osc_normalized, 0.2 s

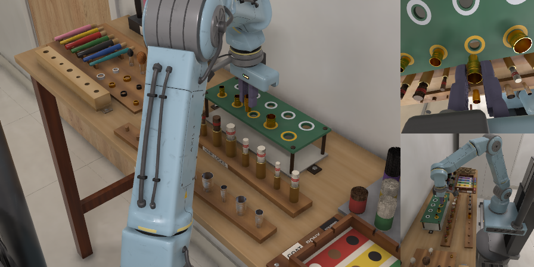R 478 254 116, 0 0 -100, 0 -100 0, 16. Base. Camera -193 -477 765, 48 64 -60, 78 -63 -5

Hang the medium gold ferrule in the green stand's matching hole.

[0.057, -0.021, -0.038, 0.000, 0.000, 0.000, 0.72, 0.000, 0.000, 0.000]
